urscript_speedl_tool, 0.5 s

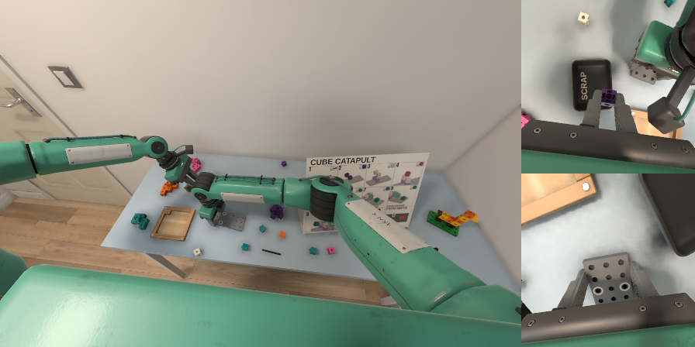R -176 692 352, -1 100 0, 27 0 96, 59. L -249 594 444, 45 89 -3, -7 1 -100, 19. Base. Head 6 50. Camera 1486, 0 77 64, 100 0 0

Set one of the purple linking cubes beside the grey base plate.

speedl(in_tool([0.001, 0.000, -0.001, 0.00, 0.00, 0.00]), a=5) # right
rq_move(83) # right
speedl(in_tool([0.000, 0.000, 0.000, 0.00, 0.00, 0.00]), a=5) # left
rq_move(255) # left
set_base([0.000, 0.000, 0.000])
set_head([0.00, 0.00])
